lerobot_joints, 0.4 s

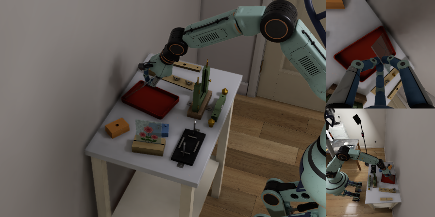R joints -4 27 84 -12 32 82, 649 19 105, 45 -7 -89, 30 -93 23, 2, tips 0 -9 146, 9 5 147, -7 2 146. Torso joints 164. Base. Camera 43 1356 1315, 28 -68 -68, -92 -39 1
{"j1.pos": -3.9, "j2.pos": 27.2, "j3.pos": 83.9, "j4.pos": -12.4, "j5.pos": 31.6, "j6.pos": 82.0, "grip.pos": 1, "thumb_x.pos": 0.0, "thumb_y.pos": -8.6, "thumb_z.pos": 146.1, "index_x.pos": 9.5, "index_y.pos": 5.3, "index_z.pos": 146.9, "middle_x.pos": -6.6, "middle_y.pos": 1.8, "middle_z.pos": 145.7, "t1.pos": 164.3, "forward.pos": 0.0, "left.pos": 0.0, "turn_left.pos": 0.0}

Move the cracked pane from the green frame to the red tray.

{"j1.pos": -4.3, "j2.pos": 26.6, "j3.pos": 89.2, "j4.pos": -14.7, "j5.pos": 27.4, "j6.pos": 84.9, "grip.pos": 7, "thumb_x.pos": 0.0, "thumb_y.pos": -13.7, "thumb_z.pos": 145.6, "index_x.pos": 13.7, "index_y.pos": 8.3, "index_z.pos": 146.3, "middle_x.pos": -11.4, "middle_y.pos": 5.2, "middle_z.pos": 145.3, "t1.pos": 164.3, "forward.pos": -0.1, "left.pos": 0.0, "turn_left.pos": 0.0}
